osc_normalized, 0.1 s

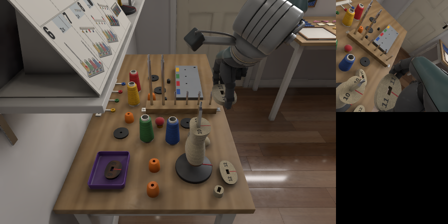R 415 -305 300, -5 -2 -100, 20 -98 1, 72, tips 15 3 124, 24 91 126, 6 90 125, -10 42 58, -22 41 53. Base. Camera 475 139 591, 13 -76 -63, -99 -16 -1

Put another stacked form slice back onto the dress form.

[0.050, 0.012, -0.003, 0.000, 0.000, 0.000, -0.19, 0.000, 0.000, 0.000, 0.000, 0.000, 0.000, 0.000, 0.000, 0.000, 0.000, 0.000, 0.000, 0.000, 0.000, 0.000, 0.000, 0.000, 0.000]
